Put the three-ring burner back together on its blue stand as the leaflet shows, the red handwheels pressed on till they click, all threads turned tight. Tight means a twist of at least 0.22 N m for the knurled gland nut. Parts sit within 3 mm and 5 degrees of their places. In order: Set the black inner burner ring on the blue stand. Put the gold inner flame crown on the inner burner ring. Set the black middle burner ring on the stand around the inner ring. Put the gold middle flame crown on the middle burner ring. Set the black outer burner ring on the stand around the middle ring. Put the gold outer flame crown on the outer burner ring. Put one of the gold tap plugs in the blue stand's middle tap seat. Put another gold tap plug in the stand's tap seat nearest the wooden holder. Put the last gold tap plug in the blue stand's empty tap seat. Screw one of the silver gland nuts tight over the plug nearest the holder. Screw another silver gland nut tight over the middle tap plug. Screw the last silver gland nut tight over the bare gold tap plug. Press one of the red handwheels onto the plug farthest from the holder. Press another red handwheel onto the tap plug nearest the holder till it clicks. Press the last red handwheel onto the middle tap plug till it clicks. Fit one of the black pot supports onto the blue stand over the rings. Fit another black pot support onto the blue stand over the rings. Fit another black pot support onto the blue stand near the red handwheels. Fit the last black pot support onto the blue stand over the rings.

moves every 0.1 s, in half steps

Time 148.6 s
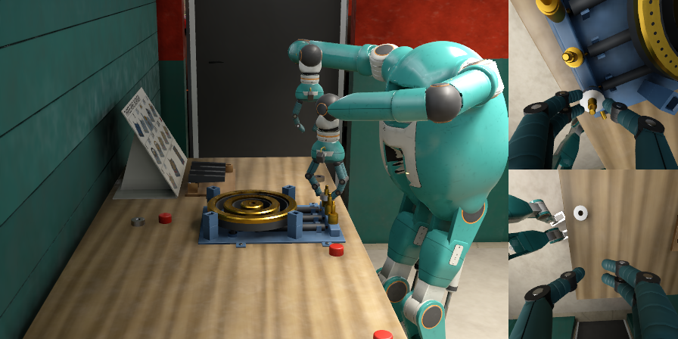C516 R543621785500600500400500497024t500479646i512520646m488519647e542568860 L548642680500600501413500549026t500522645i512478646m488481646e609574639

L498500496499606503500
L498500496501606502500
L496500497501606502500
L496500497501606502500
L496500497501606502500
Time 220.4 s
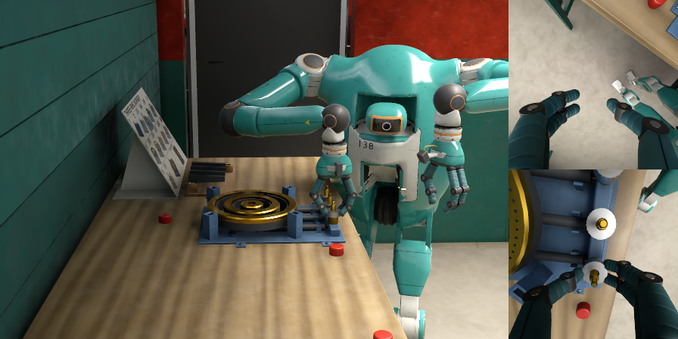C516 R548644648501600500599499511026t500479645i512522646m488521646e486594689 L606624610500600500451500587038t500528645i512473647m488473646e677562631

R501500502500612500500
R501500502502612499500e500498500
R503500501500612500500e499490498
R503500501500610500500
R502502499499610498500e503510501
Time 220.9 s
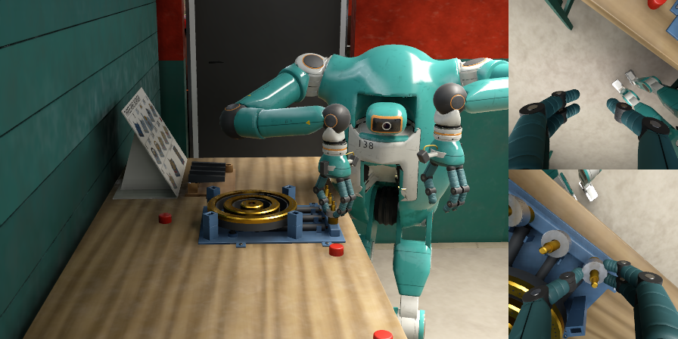C516 R548644649500600500561500421026t500478645i512522646m488521646e487596689 L606624610500600500451500587038t500528645i512473647m488473646e677562631

R502502499499612498500e497494499
R502500499499612498500
R502500499500610500500
R504500498500612500500e501494497
R503500496500612500500
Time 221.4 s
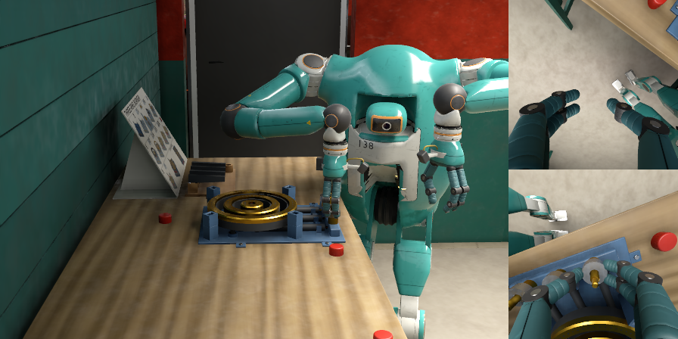C516 R549644649500600500464500407026t500478645i512521646m488521646e487596689 L606624610500600500451500587038t500528645i512473647m488473646e677562631

R501500497499610498500e502502499
R501502497499610498500e499498498
R501500497500612500500e498490496
R501500497500612500500t500516494i500487495m500488496
R500502496500612500500t500505498i500495499m500496499
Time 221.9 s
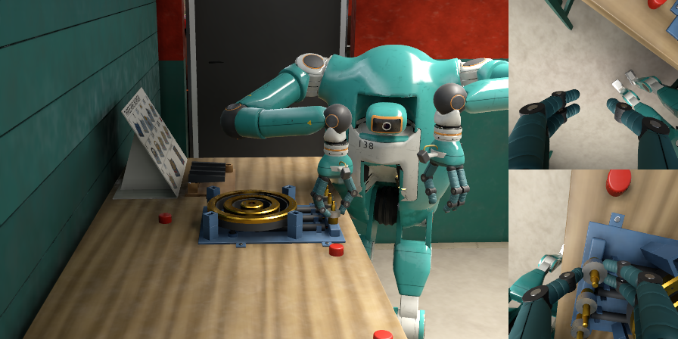C516 R549644649500600500402500481026t500478645i512522646m488521646e487596689 L606624610500600500451500587038t500528645i512473647m488473646e677562631

R500502496500604500500t500499500i500501500m500501500
R499502498498566501500t500498500i500502500m500502500
Rt500497500i500503500m500503500
R500500500500504500500i500503500
R500500500t500498500m500502500
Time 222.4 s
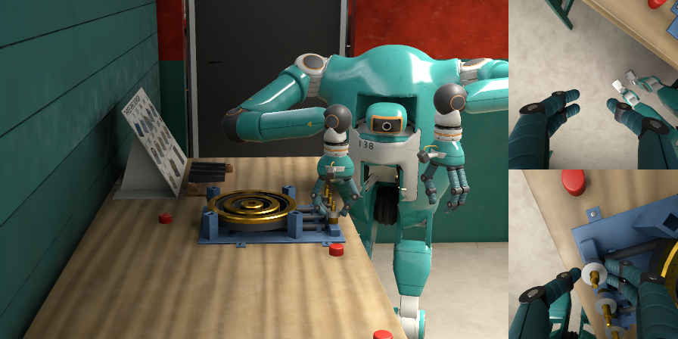C516 R549644648500600500402500521034t500474645i512525646m488525646e488599689 L606624610500600500451500587038t500528645i512473647m488473646e677562631

R500500500500492500500e497490499
R500496500500454500500t500498500i500501500m500502500
R500490500500414500500i500501500
R499488503500394500500i500501501
R498488501500390500500i500501501
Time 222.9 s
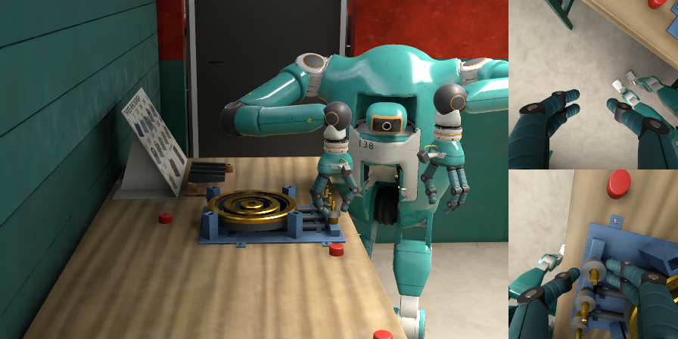C516 R549642648500600500408500460038t500472645i512527646m488527646e487594689 L606624610500600500451500587038t500528645i512473647m488473646e677562631

R500494500501388502500m500501501
R500498500501388502500
R498500501500390500500t500499501
R498500501500390500500
R500500500500388500500
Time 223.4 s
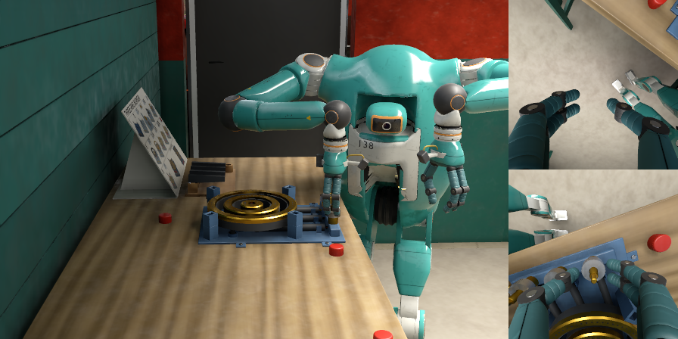C516 R549642649500600500487500401039t500471646i512527647m488528647e486590688 L606624610500600500451500587038t500528645i512473647m488473646e677562631

R500500500500388500500
R499500498500390500500
R497500499500390500500
R497500499501388502500
R500500500500388500500e498480496
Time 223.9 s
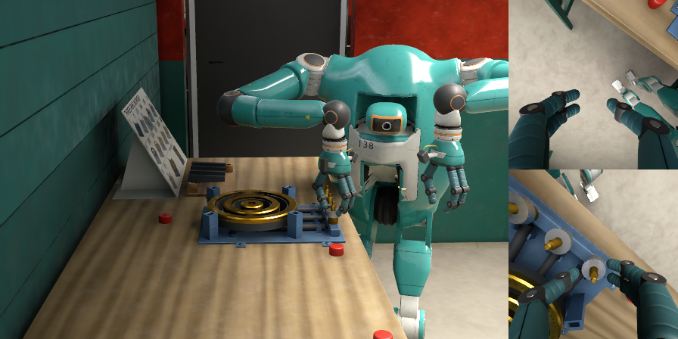C516 R548642648500600500578500437039t500471646i512527647m488528647e485587688 L606624610500600500451500587038t500528645i512473647m488473646e677562631

R502500499500390500500
R499498498498390501500
R499500498498388501500
R500500500501388502500
R500500500501390502500
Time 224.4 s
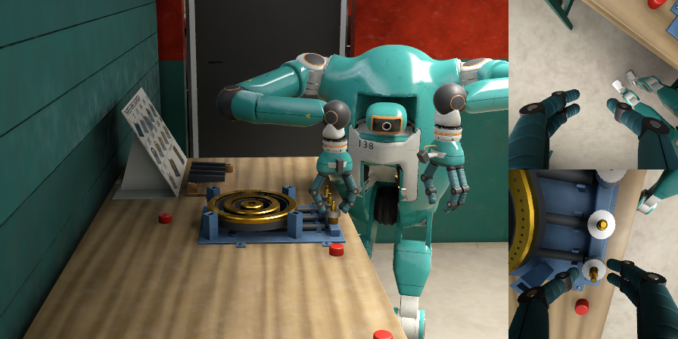C516 R548642648500600500594500533039t500471646i512527647m488528647e485583687 L606624610500600500451500587038t500528645i512473647m488473646e677562631

R501500497500390500500
R501500497500388500500
R502500499501388502500
R500500500501390502500
R502500499500390500500
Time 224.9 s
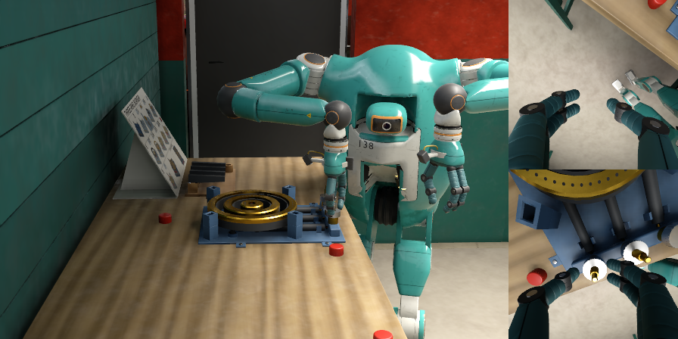C516 R548642648500600501521499598039t500471646i512527647m488528647e485581686 L606624610500600500451500587038t500528645i512473647m488473646e677562631

R501500502500388500500
R501500502500388500500t500505500i500495500m500495500
R503504501500390500500t500506500i500494500m500494500
R502510499498398501500t500506500i500494500m500494500e501490497
R500512500498434501500t500506500i500494500m500494500
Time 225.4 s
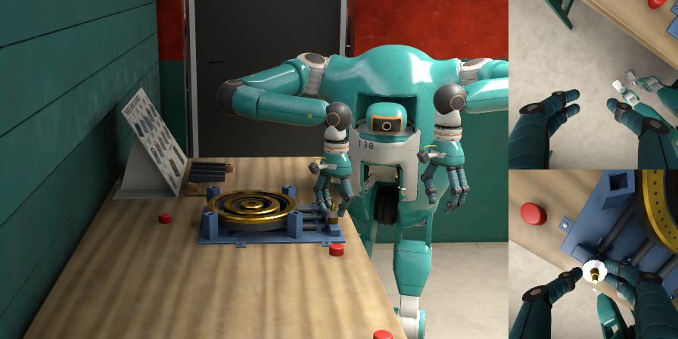C516 R549643648499600500432500573030t500476646i512524647m488523647e485579686 L606624610500600500451500587038t500528645i512473647m488473646e677562631

R499510498500474500500t500505498i500495498m500496498
R500508500t500514495i500488496m500489496
Rt500521490i500482493m500482493
Rt500523490i500481493m500481493
R500504500
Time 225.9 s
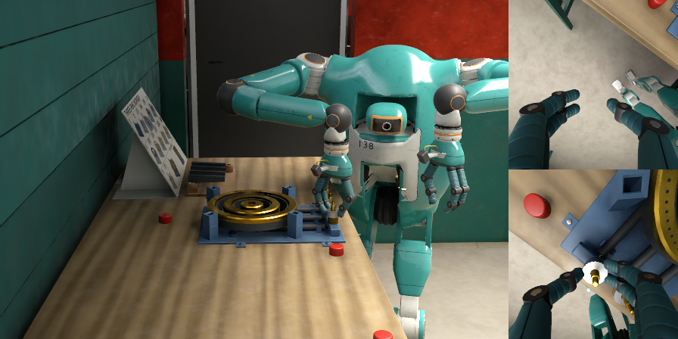C516 R549644648500600500428500569026t500479645i512522646m488522646e485579686 L606624610500600500451500587038t500528645i512473647m488473646e677563631

R500504500500508500500m500481494
R499504498500546500500
R497504499500588500500
R497504499499608498500
R498504501499612498500
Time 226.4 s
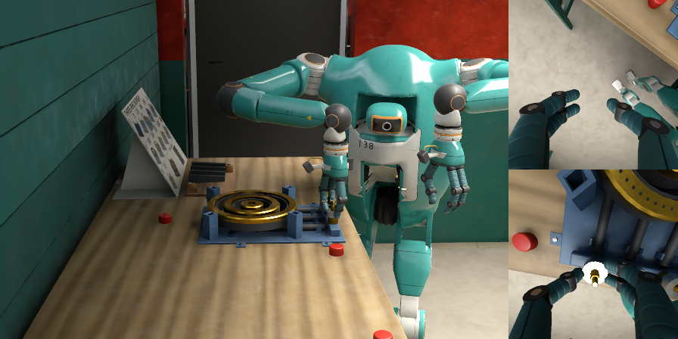C516 R549644648500600500481500598026t500479645i512522646m488522646e485580686 L606624610500600500451500587038t500528645i512473647m488473646e677562631

R498504501500614500500
R498504501502614499500
R498504501499614498500
R498504501499612498500e499508503
R500504500500612500500
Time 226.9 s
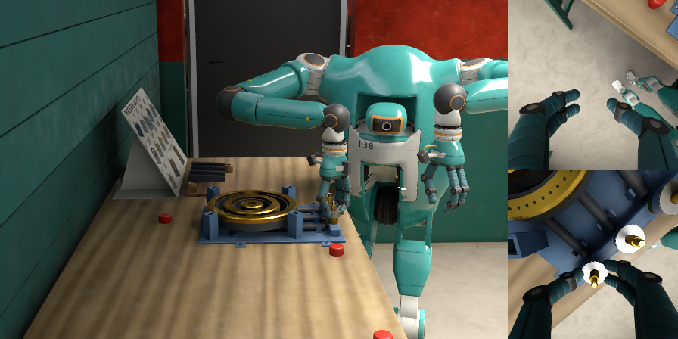C516 R548644648500600500573500568026t500479645i512522646m488522646e485583687 L606624610500600500451500587038t500528645i512473647m488473646e677563631

R500504500502614499500
R501504502500614500500
R501504502500612500500
R501504502499612498500
R500504500499614498500
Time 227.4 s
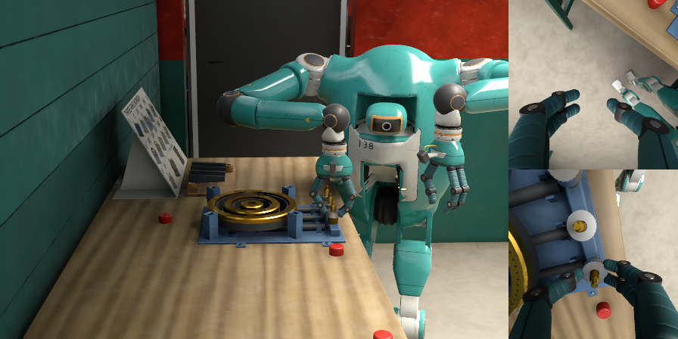C516 R548644648500600500597499474026t500478645i512522646m488522646e485587688 L606624610500600500451500587038t500528645i512473647m488473646e677563631

R502504499500614500500
R502504499502614499500e503512501
R502504499499614498500
R502504499499614498500
R502504499500614500500
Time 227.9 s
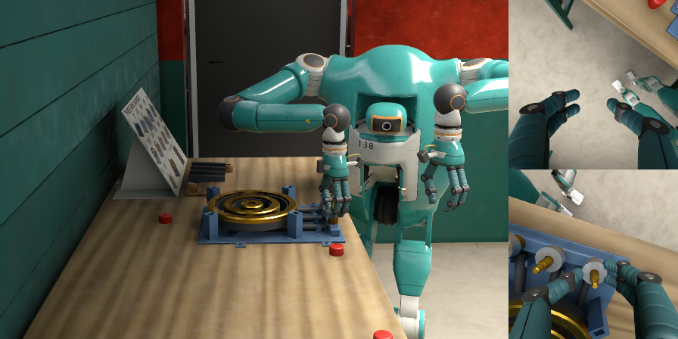C516 R548644649500600499529499404026t500478645i512521646m488521646e485590689 L606624610500600500451500587038t500528645i512473647m488473646e677562631

R502504499502612499500
R501504497500612500500
R501504497500614500500
R501504497499614498500e504516503
R499504498499614498500
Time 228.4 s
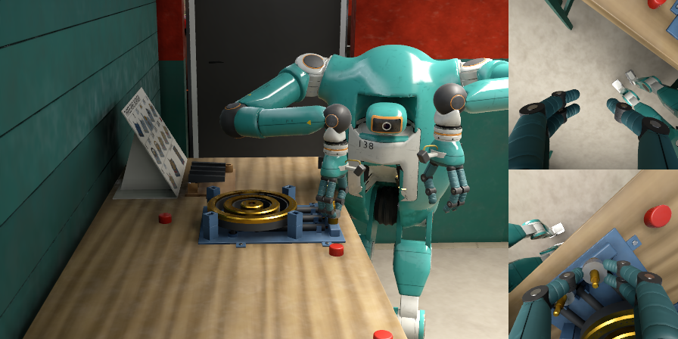C516 R549644649500600500434500425026t500478645i512521646m488521646e487595689 L606624610500600500451500587038t500528645i512473647m488473646e677563631

R499504498500614500500e502504499
R499504498500614500500t500517494i500487496m500487496e501494497
R499504498500612500500t500506498i500495499m500495499
R499504498500606500500t500499500i500501500m500501500
R499504498500568500500t500498500i500502500m500502500
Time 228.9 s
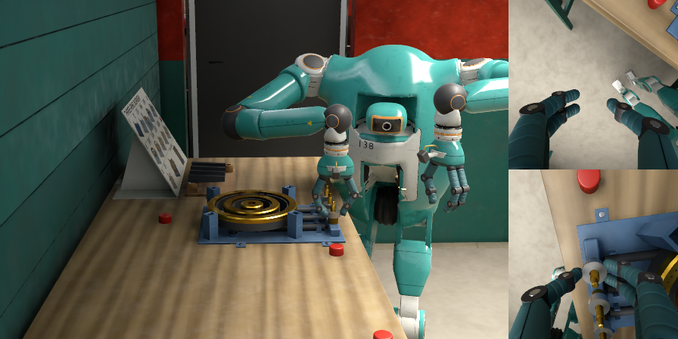C516 R549644648499600500400499504029t500477645i512522646m488522646e487597689 L606624610500600500451500587038t500528645i512473647m488473646e677562631

R499504498500528500500t500497500i500503500m500503500
Ri500503500m500503500
Rt500498500
R501500502500494500500
R501496502500456500500t500498500i500501500m500501500
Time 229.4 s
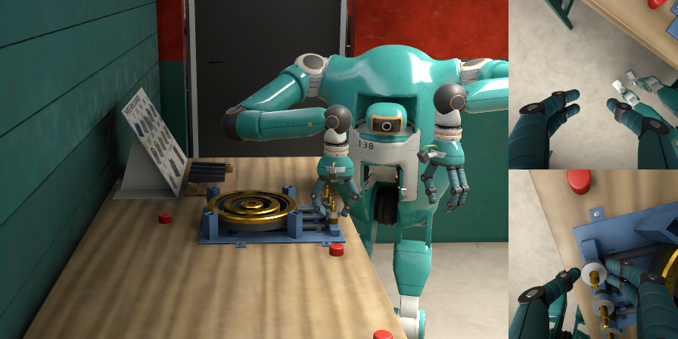C516 R549645648499600500401499511036t500473645i512526646m488526646e488598689 L606624610500600500451500587038t500528645i512473647m488473646e677562631

R498490501500414500500i500501500m500501500
R498488501500394500500i500501500m500501500
R500490500500390500500i500501500e493470495
R501494502501390502500
R498496501501390502500
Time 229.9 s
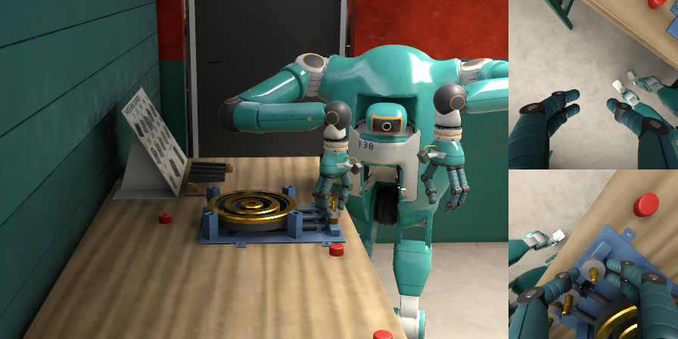C516 R549642649499600500435499424038t500472645i512527646m488527646e486591688 L606624610500600500451500587038t500528645i512473647m488473646e677563631

R500500500500390500500
R498500501500390500500
R498500501500390500500
R499500498501390502500
R500500500501390502500
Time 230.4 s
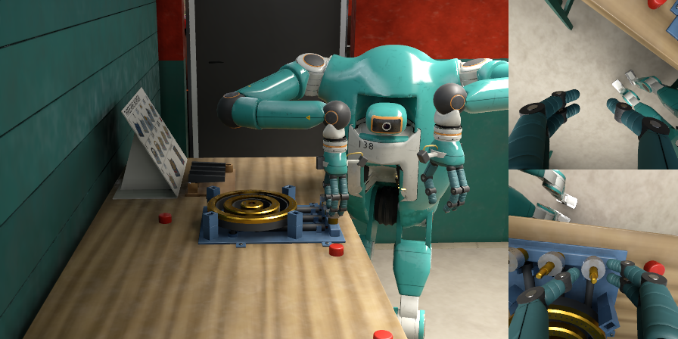C516 R548642648500600500520500402038t500472645i512527646m488527646e485588688 L606624610500600500451500587038t500528645i512473647m488473646e677563631

R500500500500390500500
R499500498500390500500
R499500498501390502500
R499500498501390502500
R499500498500390500500
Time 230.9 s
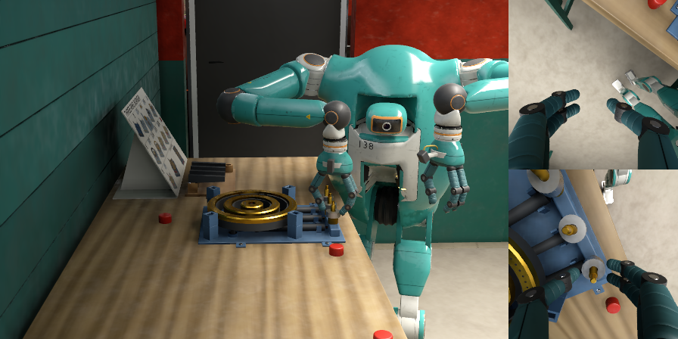C516 R548642648500600500594500465038t500472645i512527646m488527646e485585687 L606624610500600500451500587038t500528645i512473647m488473646e677563631

R500500500500390500500e497484499
R500500500500390500500
R499500498500390500500
R499502498501390502500
R502500499499390503500
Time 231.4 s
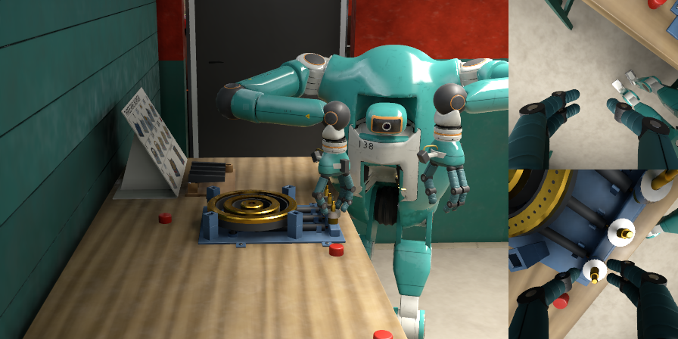C516 R548642648500600500573500569038t500472645i512527646m488527646e484582687 L606624610500600500451500587038t500528645i512473647m488473646e677563631

R503500501500390500500
R502500499500390500500
R500500500500390500500
R502500499500390500500
R502500499500388500500t500504500i500496500m500496500
